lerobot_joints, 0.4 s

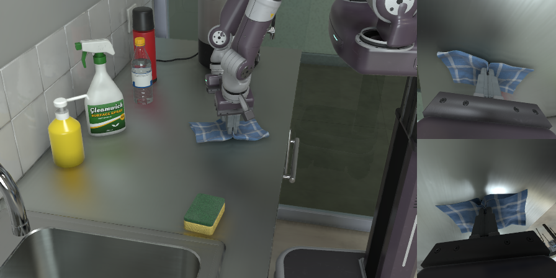R joints -26 48 53 48 32 33 -105, 429 65 33, -11 27 -96, -97 -25 4, 4. L joints 1 25 81 54 46 24 -119, 409 129 34, 5 -30 -95, 97 25 -3, 3. Torso joints 911. Camera 373 1332 709, 7 -86 -51, -100 -9 1
{"right_j1.pos": -26.3, "right_j2.pos": 48.4, "right_j3.pos": 53.2, "right_j4.pos": 47.9, "right_j5.pos": 31.7, "right_j6.pos": 33.0, "right_j7.pos": -105.0, "right_grip.pos": 4, "left_j1.pos": 0.9, "left_j2.pos": 25.1, "left_j3.pos": 81.2, "left_j4.pos": 53.7, "left_j5.pos": 46.3, "left_j6.pos": 24.3, "left_j7.pos": -119.1, "left_grip.pos": 3, "t1.pos": 911.4}

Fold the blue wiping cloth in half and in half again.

{"right_j1.pos": -27.8, "right_j2.pos": 33.0, "right_j3.pos": 56.2, "right_j4.pos": 62.6, "right_j5.pos": 31.0, "right_j6.pos": 39.9, "right_j7.pos": -94.1, "right_grip.pos": 6, "left_j1.pos": 1.1, "left_j2.pos": 14.0, "left_j3.pos": 76.6, "left_j4.pos": 69.1, "left_j5.pos": 35.2, "left_j6.pos": 36.5, "left_j7.pos": -112.1, "left_grip.pos": 6, "t1.pos": 911.7}
